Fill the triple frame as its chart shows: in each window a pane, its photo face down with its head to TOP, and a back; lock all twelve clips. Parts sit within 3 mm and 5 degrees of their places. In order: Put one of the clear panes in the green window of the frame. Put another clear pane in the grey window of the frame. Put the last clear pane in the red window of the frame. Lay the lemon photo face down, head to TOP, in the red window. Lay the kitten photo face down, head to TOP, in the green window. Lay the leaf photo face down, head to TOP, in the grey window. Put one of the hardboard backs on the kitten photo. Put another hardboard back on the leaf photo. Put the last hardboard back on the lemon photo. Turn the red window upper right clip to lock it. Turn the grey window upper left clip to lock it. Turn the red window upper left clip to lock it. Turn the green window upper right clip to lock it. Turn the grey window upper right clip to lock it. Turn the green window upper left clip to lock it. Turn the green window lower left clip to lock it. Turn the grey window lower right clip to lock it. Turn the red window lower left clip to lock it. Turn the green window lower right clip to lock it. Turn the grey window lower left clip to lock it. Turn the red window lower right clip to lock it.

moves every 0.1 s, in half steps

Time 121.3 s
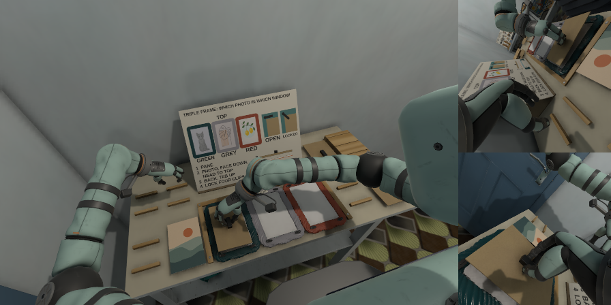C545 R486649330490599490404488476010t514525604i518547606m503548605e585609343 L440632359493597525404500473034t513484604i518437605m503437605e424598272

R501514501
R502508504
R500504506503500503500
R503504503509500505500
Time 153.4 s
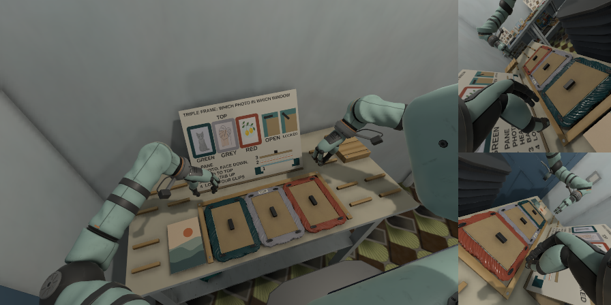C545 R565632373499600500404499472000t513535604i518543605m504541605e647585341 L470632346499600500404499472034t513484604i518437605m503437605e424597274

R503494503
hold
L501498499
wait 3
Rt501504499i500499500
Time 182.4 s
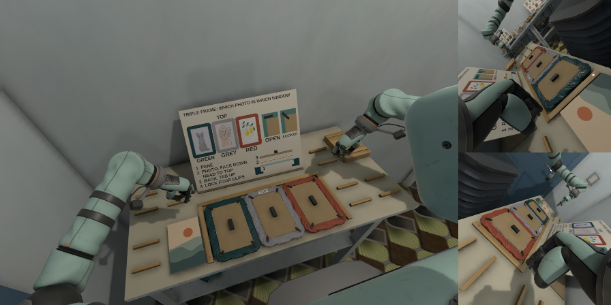C545 R582631376500600500404500472000t518537568i515539604m505536563e655577335 L455632339500600500404500472000t518462567i515460604m505463563e420595264

L536508487500492500500
L563516479500486500500
L584522470500480500500
L593524469501478499500
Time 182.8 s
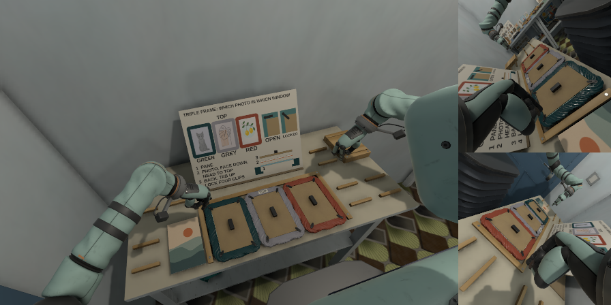C545 R582631376500600500404500472000t518537568i515539604m505536563e655577335 L470636335499600500408499460000t518462567i515460604m505463563e420598261

L596526468501478499500e513538495
L596526468501478499500e519542503
L596524468501480499500e522544509
L595524467500480500500e529548516
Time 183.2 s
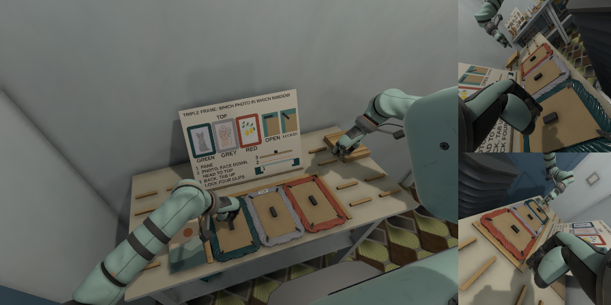C545 R582631376500600500404500472000t518537568i515539604m505536563e655577335 L491643328499600500416500446000t518462567i515460604m505463563e424606261

L595526467499478499500e538556518
L593526469500478497500
R500498497 L589524470501480499500
L570516477500484500500
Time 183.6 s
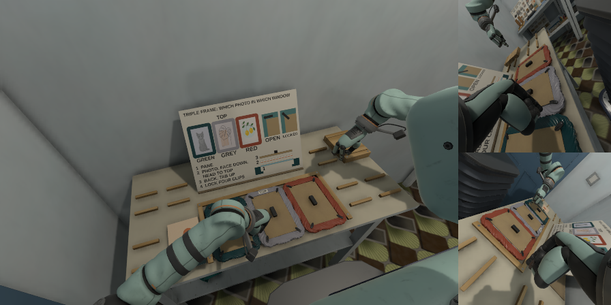C545 R582631376500600500404500472000t518537568i515539604m505536563e655577335 L511649322500600500426500433000t518462567i515460604m505463563e433619266

L545510484500488500500
L521514492
L505516494
L500516497
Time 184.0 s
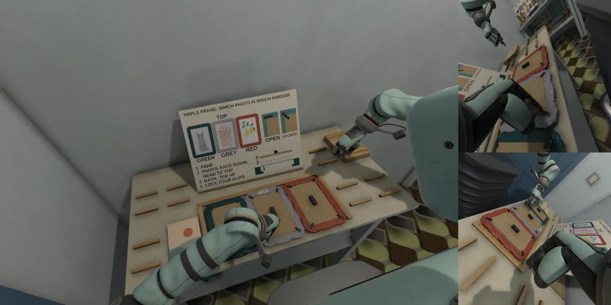C545 R582632376500600500404500472000t518537568i515539604m505536563e655577335 L516652320500600500428500430000t518462567i515460604m505463563e438624266

L499514499
hold
Li499497501
L500500497
Li499497501
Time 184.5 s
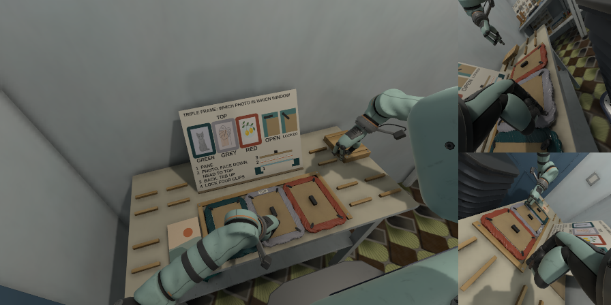C545 R582632376500600500404500472000t518537568i515539604m505536563e655577335 L516654320500600500428500430000t518462567i514459605m505463563e439625265

L500500497i500498501
L503498497
Li500500501
L503498497i500503499
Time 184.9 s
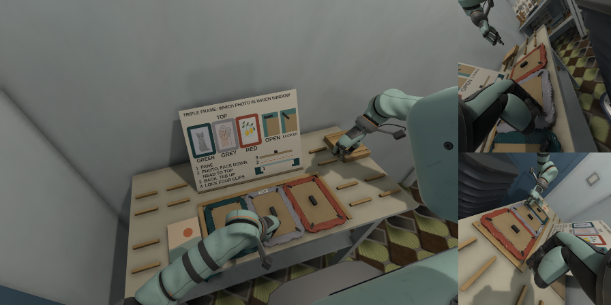C545 R582632376500600500404500472000t518537568i515539604m505536563e655577335 L516654320500600500428500430000t518462567i514457605m505463563e439626265

hold
L500496497i501506498
L500484497i500501500
L499472499
